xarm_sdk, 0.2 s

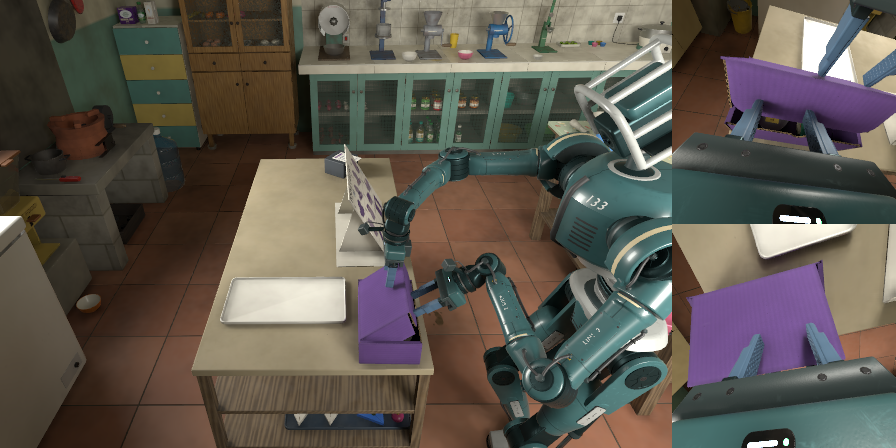R 545 -50 169, 8 -1 -100, -1 -100 1, 60. L 474 29 139, 82 0 -57, -1 -100 -1, 56. Base. Camera 649 920 980, 3 -83 -55, -100 -3 -1
right.set_servo_cartesian([544.9, -49.5, 169.0, 179.5, -4.6, -0.3])
right.set_gripper_position(466)
left.set_servo_cartesian([474.1, 29.0, 138.9, -178.8, -55.0, -1.5])
left.set_gripper_position(435)
base.move(0.0, 0.0, 0.0)

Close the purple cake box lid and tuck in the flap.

right.set_servo_cartesian([541.8, -49.3, 164.0, 179.4, -4.4, -0.3])
right.set_gripper_position(464)
left.set_servo_cartesian([479.2, 29.3, 128.9, -179.0, -55.0, -1.5])
